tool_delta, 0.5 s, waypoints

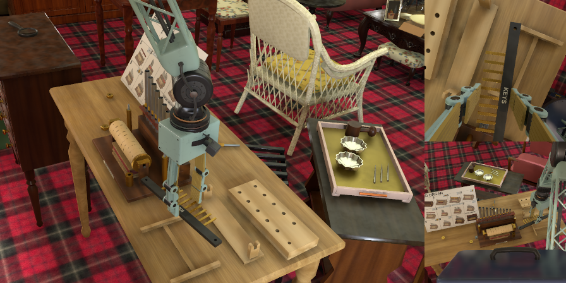R -16 785 868, -1 100 2, -73 1 -68, 62. Camera 1648, 4 57 82, 100 -7 0

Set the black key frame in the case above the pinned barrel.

R499508424499500425495
